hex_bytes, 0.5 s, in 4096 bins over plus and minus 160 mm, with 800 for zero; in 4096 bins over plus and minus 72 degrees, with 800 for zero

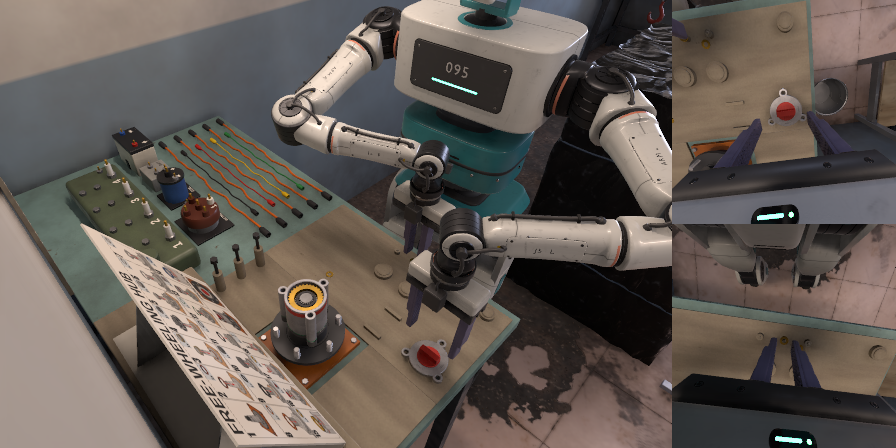R 191 752 715, 0 100 0, 69 0 -73, 27. L 185 708 462, -1 100 0, 70 0 -71, 85. Base. Camera 1602, 1 68 73, 100 -1 0

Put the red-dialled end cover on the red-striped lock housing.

800800800800800800CAA82783191580080080056F800800800
